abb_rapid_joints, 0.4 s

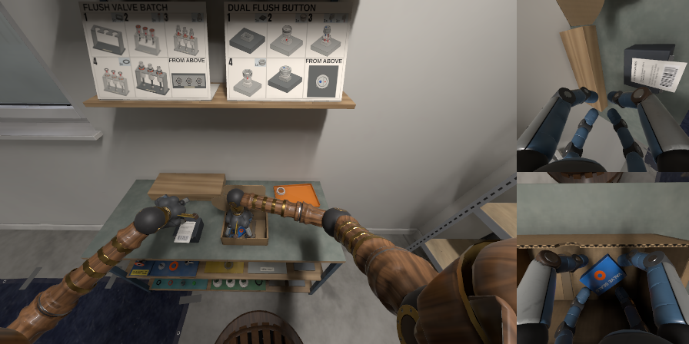R joints 24 48 -92 90 48 -89 30, 592 29 25, 0 0 -100, 80 60 0, 79, tips 0 -49 179, 50 0 179, 0 49 179, -50 0 179. L joints 84 52 -108 135 15 -81 82, 626 309 234, 68 9 -73, -60 -51 -62, 32, tips 0 26 179, 25 0 178, 0 -26 179, -26 0 179. Torso joints 447. Base. Camera 118 -8 916, 71 -9 -69, -13 -99 0
T_ROB_R: MoveAbsJ [24.3,48.0,-91.5,90.2,48.0,-88.9,30.4], vmax, fine, tool0;
T_ROB_R: g_MoveTo 78.6;
T_ROB_R: Set_thumb [0.0,-49.4,179.0];
T_ROB_R: Set_index [50.0,0.0,178.9];
T_ROB_R: Set_middle [0.4,48.8,178.8];
T_ROB_R: Set_ring [-49.9,-0.4,178.8];
T_ROB_L: MoveAbsJ [84.4,51.9,-108.0,135.0,14.6,-81.3,81.7], vmax, fine, tool0;
T_ROB_L: g_MoveTo 31.8;
T_ROB_L: Set_thumb [0.0,25.6,178.9];
T_ROB_L: Set_index [25.5,0.0,178.4];
T_ROB_L: Set_middle [0.0,-25.8,178.8];
T_ROB_L: Set_ring [-25.7,0.0,178.8];
Set_torso [447.2];
Set_base [0.0,0.0,0.0];

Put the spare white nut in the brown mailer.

T_ROB_R: MoveAbsJ [24.4,48.2,-91.3,90.7,48.2,-89.3,30.5], vmax, fine, tool0;
T_ROB_R: g_MoveTo 79.0;
T_ROB_R: Set_thumb [0.0,-49.4,179.1];
T_ROB_R: Set_index [49.9,-0.2,179.0];
T_ROB_R: Set_middle [0.4,49.2,178.9];
T_ROB_R: Set_ring [-50.6,-0.4,178.8];
T_ROB_L: g_MoveTo 31.9;
T_ROB_L: Set_thumb [0.0,25.8,178.9];
T_ROB_L: Set_index [25.8,0.0,178.6];
T_ROB_L: Set_middle [0.0,-26.2,178.4];
T_ROB_L: Set_ring [-26.0,0.0,178.4];
Set_base [-0.1,0.2,0.0];
